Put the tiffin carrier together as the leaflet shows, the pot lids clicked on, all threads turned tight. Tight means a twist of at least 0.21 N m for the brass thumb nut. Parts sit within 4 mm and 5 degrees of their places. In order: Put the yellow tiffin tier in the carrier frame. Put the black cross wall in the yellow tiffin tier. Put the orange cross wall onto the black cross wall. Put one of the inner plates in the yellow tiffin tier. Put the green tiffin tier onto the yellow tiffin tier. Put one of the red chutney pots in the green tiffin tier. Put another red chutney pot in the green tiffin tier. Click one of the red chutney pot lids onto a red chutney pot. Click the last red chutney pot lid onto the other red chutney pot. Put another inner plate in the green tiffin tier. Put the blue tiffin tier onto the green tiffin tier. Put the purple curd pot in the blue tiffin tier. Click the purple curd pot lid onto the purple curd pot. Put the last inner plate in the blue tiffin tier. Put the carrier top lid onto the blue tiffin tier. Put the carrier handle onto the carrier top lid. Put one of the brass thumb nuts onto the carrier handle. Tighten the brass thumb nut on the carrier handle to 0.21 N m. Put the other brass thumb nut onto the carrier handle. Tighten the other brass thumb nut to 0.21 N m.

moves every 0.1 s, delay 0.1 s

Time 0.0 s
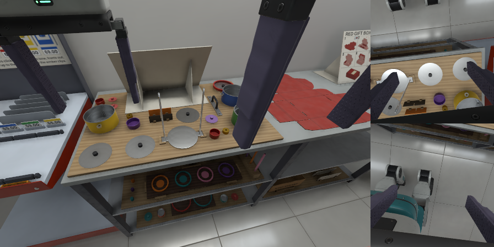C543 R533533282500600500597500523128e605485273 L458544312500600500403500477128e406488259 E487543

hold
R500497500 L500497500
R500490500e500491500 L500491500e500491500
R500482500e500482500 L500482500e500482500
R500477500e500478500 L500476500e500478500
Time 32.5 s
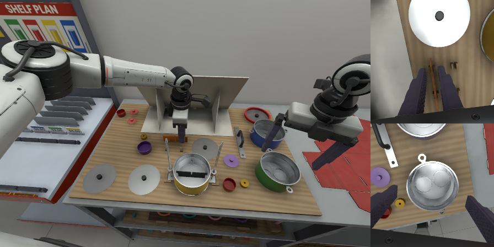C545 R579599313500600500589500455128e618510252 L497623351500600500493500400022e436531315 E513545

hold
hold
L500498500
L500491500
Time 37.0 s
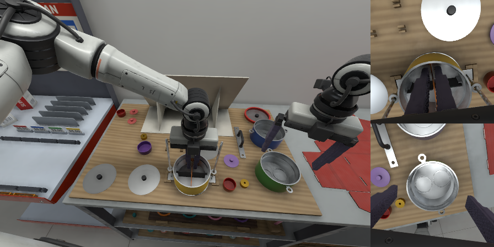C545 R579599313500600500589500455128e618510252 L506620318500600500600500492016e441517313 E513545

L500495500
L500485500
L500472500
L500459500
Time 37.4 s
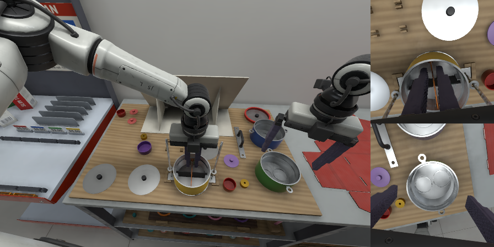C545 R579599313500600500589500455128e618510252 L506614318500600500600500492016e439513312 E513545

L499452500500501500500
L499449500500502500500
L497449500500505500500e490476489
L493450499500506500500
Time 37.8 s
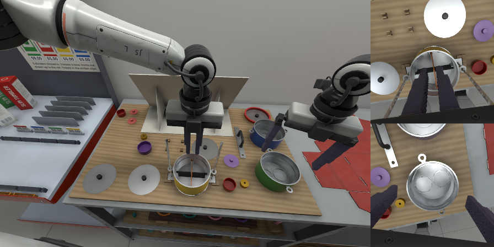C545 R579599313500600500589500455128e618510252 L506595318500600500599500490016e435506309 E513545

L487451498500507500500
L480454496499508501500
L471463494499509501500
L461476492500510501500
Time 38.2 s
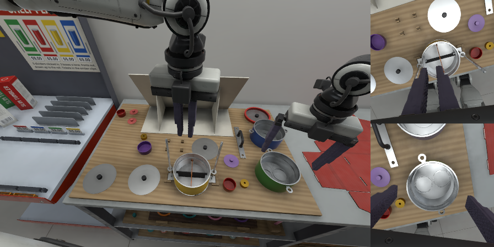C545 R579600313500600500589500455128e618511252 L499574316500600500598500479016e427497304 E513545

L454491492500510500500
L452505492500509500500
L455519492499509501500e458515486
L461530493499510501500e465519489
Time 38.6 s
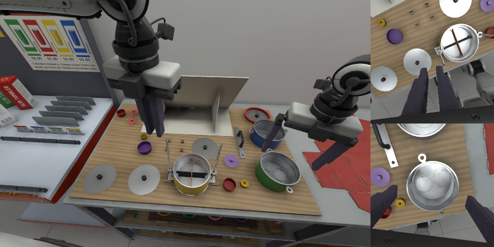C545 R579600313500600500589500455128e618510252 L479572313501600500594499465016e408499298 E513545

L469539494500510501500e472522493
L476545496500509500500e480524497
L483548497500508500500e488524501
L489549498500507500500e494521504
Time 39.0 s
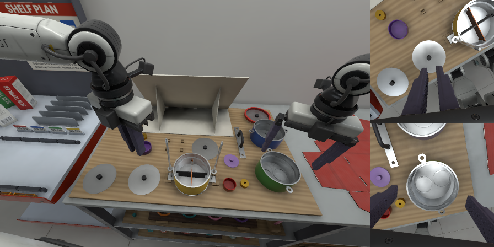C545 R579599313500600500589500455128e618511252 L467589311501600500587499451016e395508294 E513545

L493550498500506500500
L497550499500505500500
L499544500500503500500
L500533500
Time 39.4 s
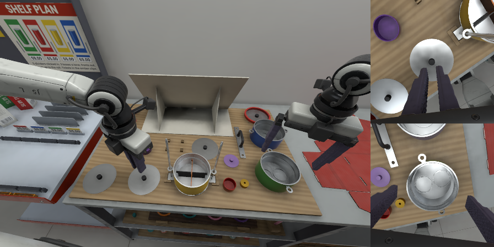C545 R579599313500600500589500455128e618510252 L464611310500600499583500444016e394518297 E513545

L500519500501500500500
L500508500
hold
hold
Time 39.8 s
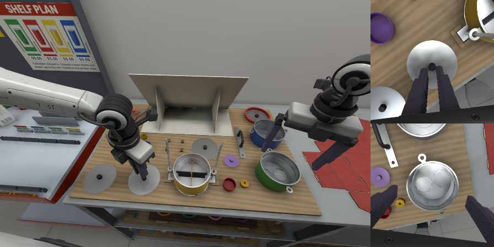C545 R579599313500600500589500455128e618510252 L464619310500600500583500444016e395522299 E513545

L500499500
hold
L500500500500500500520
L500500500
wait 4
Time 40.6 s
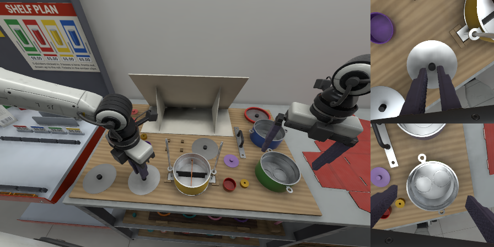C545 R579599313500600500589500455128e618510252 L464619310500600500583500444030e395522299 E513545

L500501500
L500507501
L500514501e505503504
L500515500
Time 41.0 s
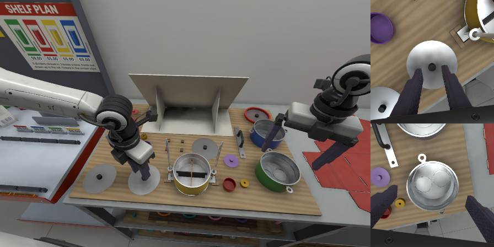C545 R579599313500600500589500455128e618510252 L464620310500600500583500444036e395523300 E513545

L500514500
L500512500
L500510500e501508502
L500506500e498508500
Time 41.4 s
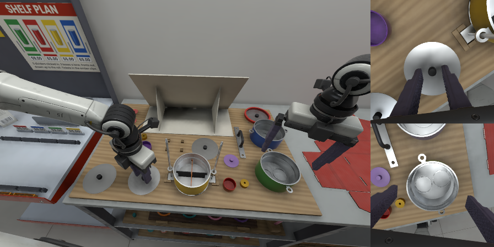C545 R579599313500600500589500455128e618510252 L464626310500600500583500444036e397525301 E513545

hold
L500500500
hold
L500500500500500500464
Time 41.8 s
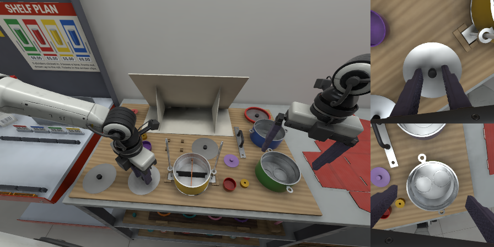C545 R579599313500600500589500455128e618510252 L464627310500600500583500444036e397527301 E513545

hold
L500500500
hold
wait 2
L500499500
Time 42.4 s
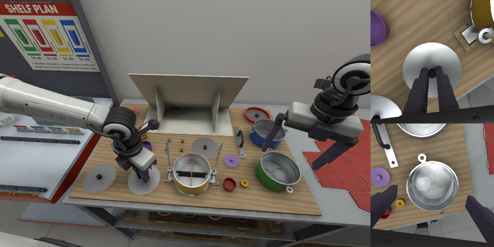C545 R579599313500600500589500455128e618510252 L464627310500600500583500444015e397527301 E513545

L500492500
L500482500
L500469500
L500458500
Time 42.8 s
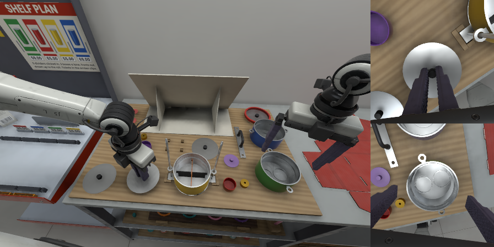C545 R579599313500600500589500455128e618510252 L464622310500600500583500444015e396525300 E513545

L500451500e492478489
L500449500e494477489
L500448500e497479490
L500448500e497481490
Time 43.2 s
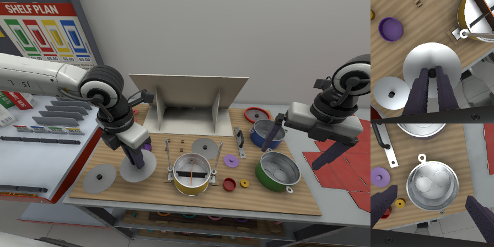C545 R579599313500600500589500455128e618510252 L464601310500600500583500444015e392517296 E513545

L500448501e498482491
L501449501e501482492
L508451500500500501500e509478497
L517456500501500502500e520476504
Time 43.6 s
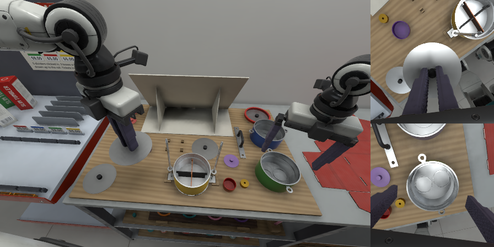C545 R579599313500600500589500455128e618510252 L465578310500600500583500444015e391509291 E513545

L532471501501500503500e534474512
L544487501501500503500
L551497501502500502500
L552501501502500502500
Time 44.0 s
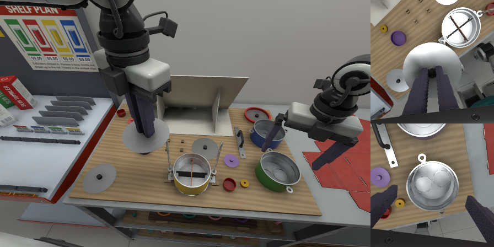C545 R579599313500600500589500455128e618510252 L480567310496600502583504444015e405498296 E513545

L551505501502500502500
L548510501502500501500
L537524501502500501500e541502509
L524539501502500501500e531509509
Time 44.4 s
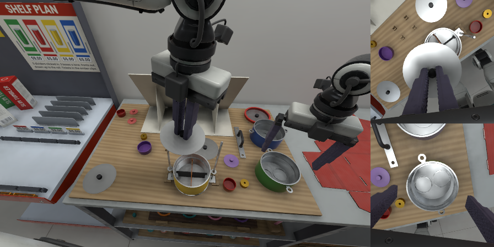C545 R578599313500600500589500455128e618510252 L501570311492600504582509444015e429495302 E513545

L512549501e518516511
L503552500
L499552500
L499549500
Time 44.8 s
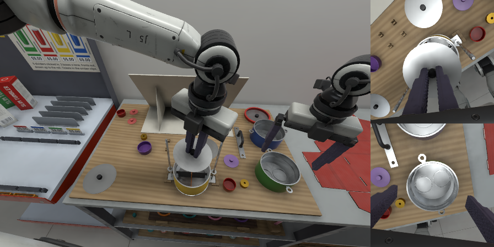C545 R579600313500600500589500455128e618510252 L506592311491599506582510444015e439501307 E513545

L500539500
L500527499
L499514500
hold
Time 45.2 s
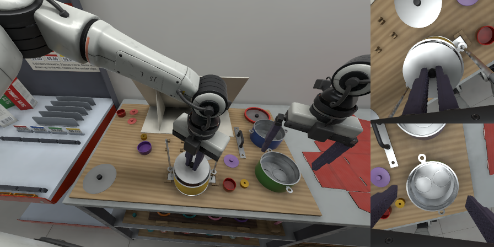C545 R579600313500600500589500455128e618511252 L506607310491599506582510444015e443509310 E513545

hold
hold
L501502500
L501504500
L500505500
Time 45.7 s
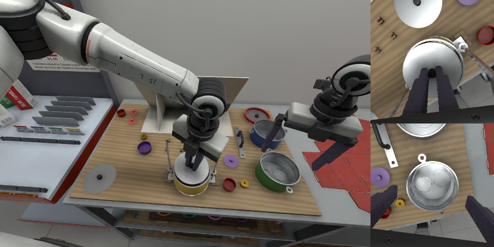C545 R579600313500600500589500455128e618511252 L506608311492599506582510444015e443510311 E513545

L500505500
L501506499
L501506499
L500506500500500499500
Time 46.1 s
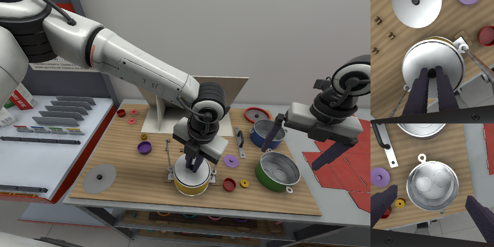C545 R579600313500600500589500455128e618511252 L506610311492599506582510444015e444511311 E513545

L500506500499500497500
L500506500497500496500
L500506500496500495500
L500506500497500496500
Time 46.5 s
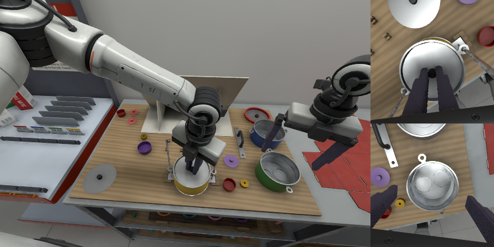C545 R579600313500600500589500455128e618511252 L506613311495600504582506444015e441514312 E513545

L499506500498500497500
L500504500
hold
hold
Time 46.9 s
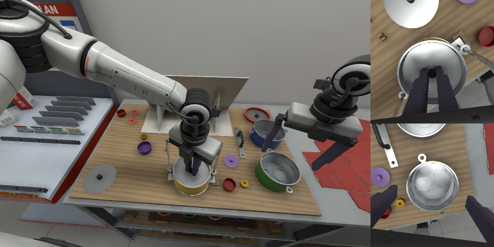C545 R579600313500600500589500455128e618511252 L506615311500600500583500444015e438516313 E513545

L500500500500500500521
hold
hold
hold
hold
